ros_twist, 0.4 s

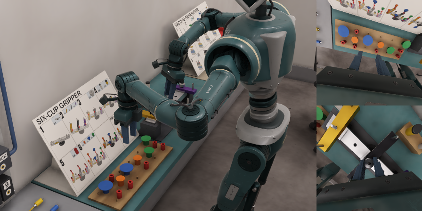R 383 0 113, 11 17 -98, 84 -54 0, 24. L 324 420 171, 0 0 -100, 2 -100 0, 40. Base. Camera -351 1486 1027, 40 -76 -50, -88 -47 0

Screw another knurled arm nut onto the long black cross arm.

right_twist: {linear: {x: 0.000, y: 0.000, z: -0.024}, angular: {x: 0.00, y: 0.00, z: 0.00}}
right_gripper: {position: 0.000}
left_twist: {linear: {x: 0.000, y: 0.000, z: 0.000}, angular: {x: 0.00, y: 0.00, z: 0.00}}
left_gripper: {position: 0.040}
cmd_vel: {linear: {x: 0.000, y: 0.000}, angular: {z: 0.000}}
